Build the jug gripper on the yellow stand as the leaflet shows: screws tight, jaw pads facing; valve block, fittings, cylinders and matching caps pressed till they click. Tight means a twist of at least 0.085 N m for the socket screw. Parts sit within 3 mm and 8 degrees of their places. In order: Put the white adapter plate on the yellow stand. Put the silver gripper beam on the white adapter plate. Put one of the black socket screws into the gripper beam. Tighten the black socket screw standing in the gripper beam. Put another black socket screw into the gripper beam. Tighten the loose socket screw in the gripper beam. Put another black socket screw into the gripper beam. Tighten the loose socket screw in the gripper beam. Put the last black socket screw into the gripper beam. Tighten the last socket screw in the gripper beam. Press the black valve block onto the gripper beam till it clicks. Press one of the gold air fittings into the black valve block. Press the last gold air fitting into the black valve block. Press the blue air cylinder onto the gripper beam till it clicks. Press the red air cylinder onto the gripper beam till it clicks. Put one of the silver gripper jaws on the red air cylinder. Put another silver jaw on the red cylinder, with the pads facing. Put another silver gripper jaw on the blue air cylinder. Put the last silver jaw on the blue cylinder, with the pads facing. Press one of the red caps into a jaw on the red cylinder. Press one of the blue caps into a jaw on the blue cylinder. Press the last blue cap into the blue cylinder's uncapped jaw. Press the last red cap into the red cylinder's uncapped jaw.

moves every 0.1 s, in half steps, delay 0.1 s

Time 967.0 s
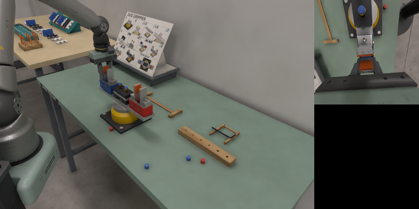C533 R444620499500600500424500435030e388513447

hold
R500502500500500500510
hold
hold
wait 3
R500466500
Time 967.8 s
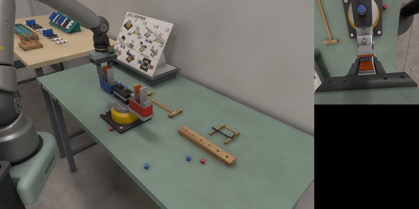C533 R444620499500600500424500435040e388513447

R502432498
R503406490500492502500
R505400479498480502500
R510420456496462503500
R511452436497444505492
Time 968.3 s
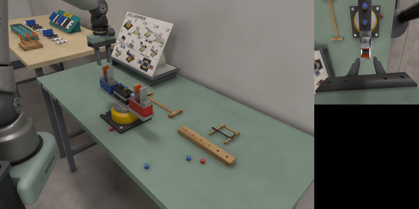C533 R445597494499600499436499423040e389505433

R516490425497436506500
R516518423497432506500
R516540427499434506500
R514552427499436506500
R515562429499438506500
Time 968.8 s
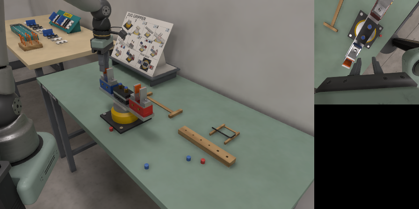C533 R449603473495600496493495400032e395501422

R513570436499440508500
R512576438499444508500
R512580440501448506500
R510586444503452506500
R511592450501454506500
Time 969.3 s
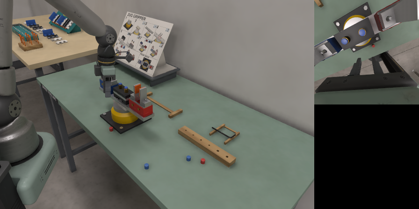C533 R453625457491599493544497410032e402504427

R510596454501460506500
R507596461501466506500
R505582475500478502500
R501562492502490500500
R500532498502498500500
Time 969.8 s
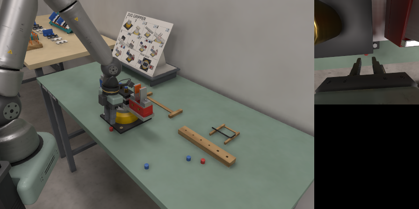C533 R454648448489599490566500425032e416513439

hold
hold
hold
R500518500
R498534498
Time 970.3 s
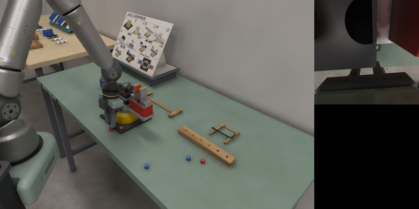C533 R455650448489599491566500425032e417513440

R496534499
R498522498
R498510500
R500504500
hold
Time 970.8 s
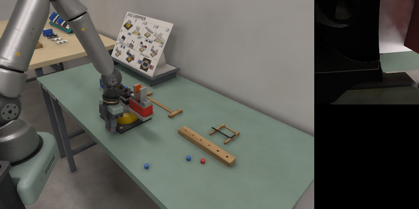C533 R454656448489599491566500425032e421517443

R500500500500500500468
hold
hold
hold
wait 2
R502464500500498500500e472480488
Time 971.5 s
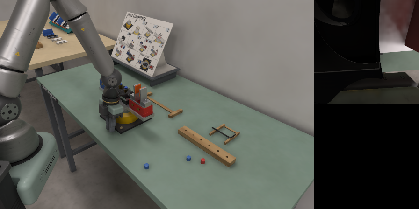C533 R454656448489599491566500425015e421517443

R504426499500494500500
R512400498502486500500
R524390497502474500500
R532386496502464500500
R538392495502456498500
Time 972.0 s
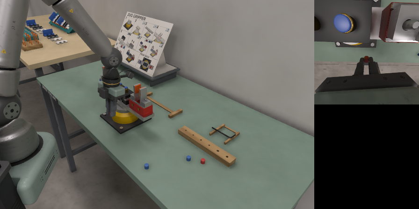C533 R458630447492599491579501438015e408504427

R546398494502450498500
R551404491500444498500
R555412490500440498500
R557418492500434498500
R561428492500430498500
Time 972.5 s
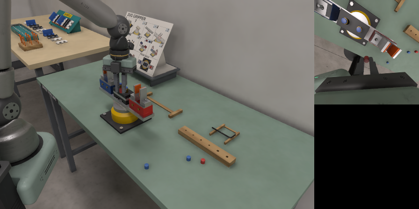C533 R472604445499599490599500488015e405500413

R565438491500428498500
R569456490498424498500
R569480490496422499500
R561524490494432499500
R547562491496446499500
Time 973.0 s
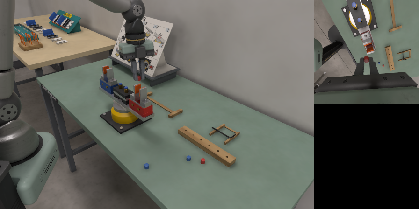C533 R490597442507599489584500554015e411502416

R526574496498468498500
R508564499
R500536500500498498500
R500512500
hold
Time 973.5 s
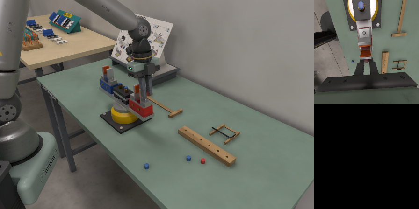C533 R494610442509599489575500566015e416504421

hold
R500510500502500500500
R500520500
R500520500
R500516500
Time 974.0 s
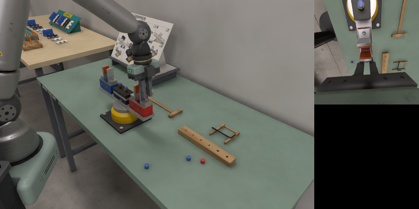C533 R494613442509599490575500566015e417505422

R498512500
R500512500
R500512500
R500512500
R500512500
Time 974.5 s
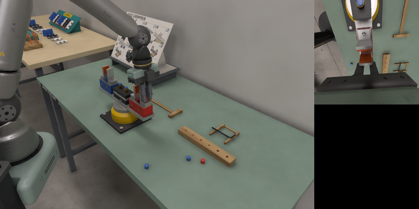C533 R494616442509599490575500566015e418506423

R500514500
R500514500
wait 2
R500506502
R500498502
R500496502
